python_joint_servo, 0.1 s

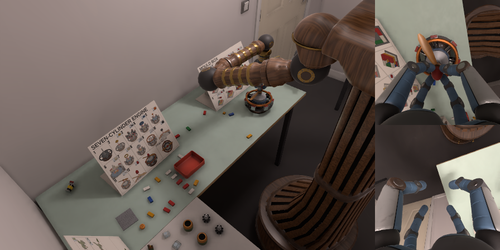R joints 77 67 -105 120 62 -90 6, 529 -360 928, 0 0 -100, 77 64 0, 83, tips 0 -51 178, 52 0 179, 0 51 178, -52 0 179. L joints 29 66 -96 114 66 -94 123, 535 -7 968, 0 0 -100, -79 -61 0, 23, tips 0 20 178, 22 0 178, 0 -22 178, -21 1 178. Torso joints 445. Base. Camera -409 981 1965, 64 -32 -70, -52 -85 -9
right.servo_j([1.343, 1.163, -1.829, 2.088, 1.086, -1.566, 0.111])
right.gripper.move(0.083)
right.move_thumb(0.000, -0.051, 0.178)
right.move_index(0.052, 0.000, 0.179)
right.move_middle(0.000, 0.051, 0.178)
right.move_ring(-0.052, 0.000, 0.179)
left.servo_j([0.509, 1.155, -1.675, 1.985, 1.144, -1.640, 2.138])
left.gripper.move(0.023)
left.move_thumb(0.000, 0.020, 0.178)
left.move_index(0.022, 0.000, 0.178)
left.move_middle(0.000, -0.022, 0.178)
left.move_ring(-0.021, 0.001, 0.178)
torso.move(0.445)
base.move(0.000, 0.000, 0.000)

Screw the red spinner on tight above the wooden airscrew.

right.servo_j([1.342, 1.163, -1.828, 2.087, 1.086, -1.566, 0.111])
right.move_middle(0.000, 0.050, 0.178)
left.servo_j([0.510, 1.147, -1.684, 1.975, 1.133, -1.633, 2.133])
left.gripper.move(0.008)
left.move_thumb(0.000, 0.007, 0.170)
left.move_index(0.000, -0.002, 0.166)
left.move_middle(-0.002, -0.004, 0.167)
left.move_ring(0.001, 0.002, 0.166)
